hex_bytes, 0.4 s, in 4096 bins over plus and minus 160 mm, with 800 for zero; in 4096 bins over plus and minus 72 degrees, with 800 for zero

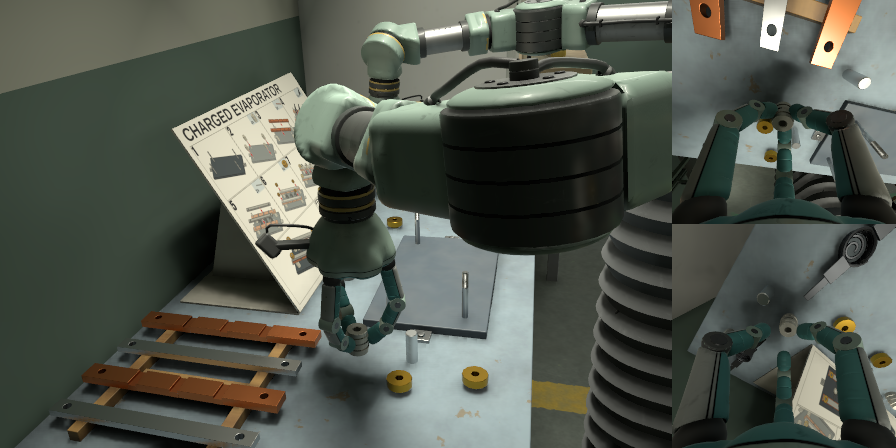R 63 379 1173, -8 99 6, -8 5 -100, 35, tips 0 -26 147, 22 13 146, -22 13 146. L -6 384 578, 0 100 0, -44 0 90, 17, tips 0 15 145, 15 -8 146, -15 -8 146. Base. Camera 1289, -3 39 92, 100 8 0

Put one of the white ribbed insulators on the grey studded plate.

8008057FB800800800BF880080080080080080080080080068581F55D8087FF6A4FBF80080C80D8118008067E57FB812800800800
